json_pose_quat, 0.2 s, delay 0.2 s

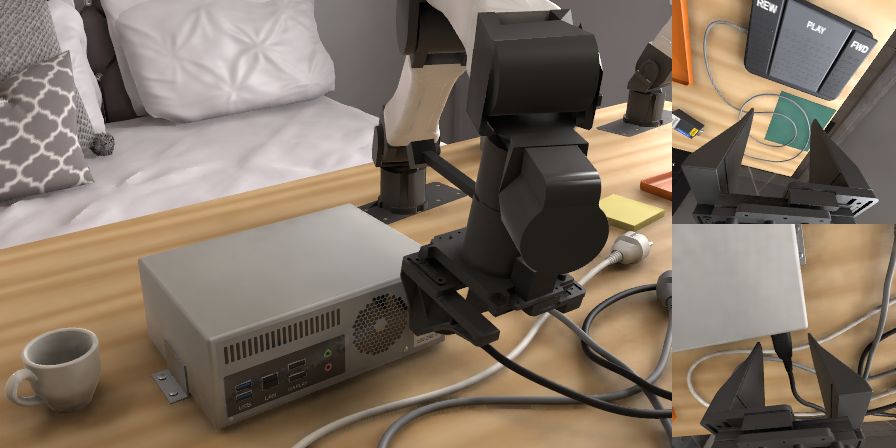R 367 -536 59, -19 1 -98, 11 99 -1, 60. L 398 292 125, 0 -5 -100, -2 100 -5, 75. Camera 768 -965 408, -72 56 -41, 62 79 -2
{"right": {"position": [0.367, -0.536, 0.059], "rotation": [0.093, -0.057, -0.994, -0.001], "gripper": 0.060}, "left": {"position": [0.398, 0.292, 0.125], "rotation": [0.002, -0.010, 1.000, -0.024], "gripper": 0.075}}

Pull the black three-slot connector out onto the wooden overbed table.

{"right": {"position": [0.367, -0.536, 0.056], "rotation": [0.101, -0.060, -0.993, 0.002], "gripper": 0.051}}
